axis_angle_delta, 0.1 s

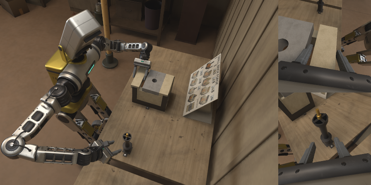R 360 -304 152, 43 67 -60, 84 -54 0, 53. L 340 202 173, 0 -76 -65, -100 5 -5, 67. Base. Camera 583 -723 1193, -16 61 -78, 96 29 3

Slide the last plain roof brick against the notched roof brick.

right rotation: -0.53 -0.49 0.69 0.1
left position: 0.0 0.2 0.8; rotation: -0.01 -1.00 0.00 5.9; gripper: 7.1
base: 0.0 0.0 0.0
